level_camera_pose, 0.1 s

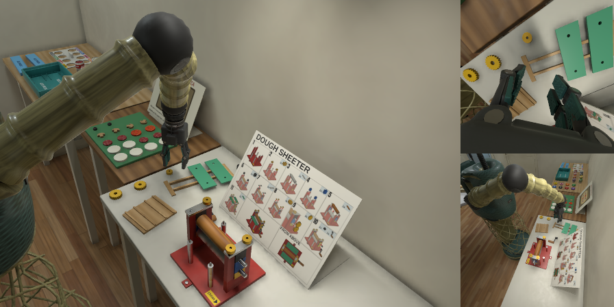R -167 788 1062, -2 100 -1, 99 2 -15, 54. Base. Camera 913, 2 58 82, 100 -3 0
R458697516498600499599502485054 B500500500

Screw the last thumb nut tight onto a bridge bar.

R454702524499600500598501520054
